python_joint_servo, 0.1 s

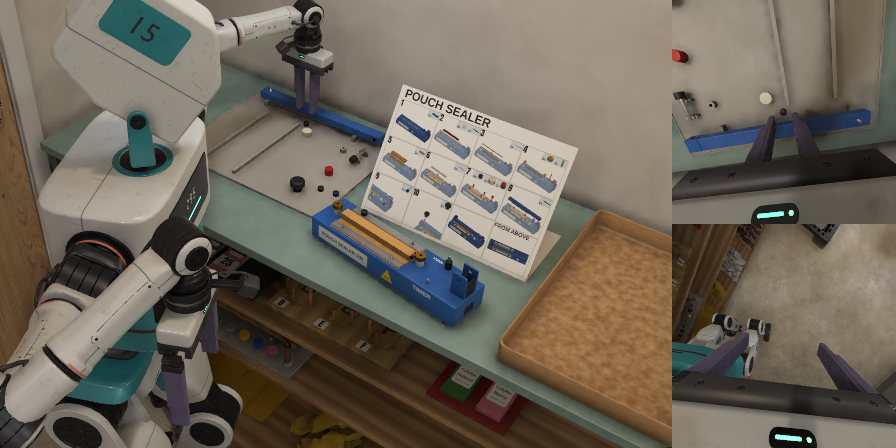R joints 160 78 -117 125 -53 116 -127, 260 -340 265, 0 0 -100, 0 -100 0, 128. L joints 83 105 -83 62 -88 91 21, 197 764 65, 0 0 -100, -90 44 0, 31. Torso joints 345. Base. Camera 581 -1134 1250, -12 77 -63, 98 18 3
right.servo_j([2.793, 1.361, -2.038, 2.186, -0.923, 2.017, -2.225])
right.gripper.move(0.128)
left.servo_j([1.444, 1.830, -1.453, 1.082, -1.539, 1.583, 0.371])
left.gripper.move(0.031)
torso.move(0.345)
base.move(0.000, 0.000, 0.000)

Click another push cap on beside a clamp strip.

left.servo_j([1.442, 1.831, -1.461, 1.085, -1.534, 1.573, 0.372])
